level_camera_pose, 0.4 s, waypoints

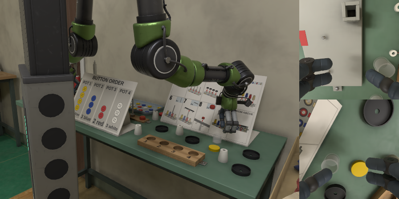R 304 359 869, -1 100 -5, 1 -5 -100, 46, tips 0 -32 130, 12 31 131, -12 31 131. L -452 361 1343, -3 100 -4, 71 5 70, 46, tips 0 32 129, 12 -31 131, -12 -31 131. Base. Camera 429, 1 27 96, 100 -3 0
R576590467499600495501495400046t500500500i500500500m500500500 L387590586497600496571505570046t500500500i500500500m500500500 B500500500

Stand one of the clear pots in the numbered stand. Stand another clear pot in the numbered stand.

R576589467500600495501495400046 L387590585497600496571505570046 B518512478
